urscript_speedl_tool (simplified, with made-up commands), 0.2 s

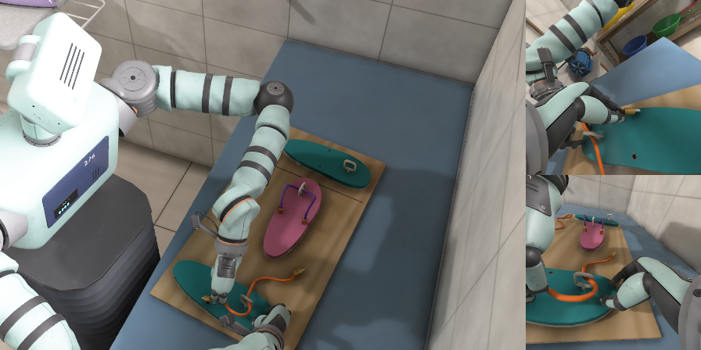R 27 1036 465, -34 84 43, 79 0 62, 10, tips 13 23 104, 13 56 105, 5 37 62. L -66 1018 498, -13 99 -2, 2 2 100, 0, tips 15 -33 106, 17 -47 107, 5 -38 52. Base. Camera 1874, 2 78 63, 100 -3 0

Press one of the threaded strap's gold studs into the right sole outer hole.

right: speedl(in_tool([0.000, 0.000, 0.000, 0.00, 0.00, 0.00]), a=5)
right: rq_move(218)
right: set_thumb([0.000, 0.000, 0.000])
right: set_index([0.000, 0.000, 0.000])
right: set_middle([0.000, 0.000, 0.000])
left: speedl(in_tool([0.010, 0.003, -0.010, 0.07, -0.59, -0.03]), a=5)
left: rq_move(255)
left: set_thumb([0.000, 0.000, 0.000])
left: set_index([0.000, 0.000, 0.000])
left: set_middle([0.000, 0.000, 0.000])
set_base([0.000, 0.000, 0.00])
